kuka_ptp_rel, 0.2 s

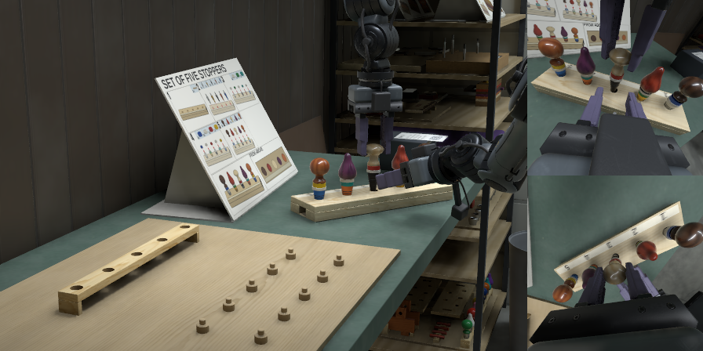R joints 78 23 -103 93 -72 -12 47, 447 -99 118, 0 0 -100, -93 -37 0, 38. L joints 30 26 -100 93 37 -20 40, 409 -68 64, 70 -62 -36, -67 -75 0, 43. Torso joints 687. Base. Camera 370 1478 439, 18 -96 -23, -98 -18 -1

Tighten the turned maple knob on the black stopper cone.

R: PTP_REL {A1 0.10, A2 0.09, A3 0.08, A4 0.09, A5 -0.11, A6 0.07, A7 0.01}
R: GRIP(28.5)
L: PTP_REL {A1 0.76, A2 -1.88, A3 1.23, A4 -2.18, A5 -1.94, A6 -0.25, A7 1.16}
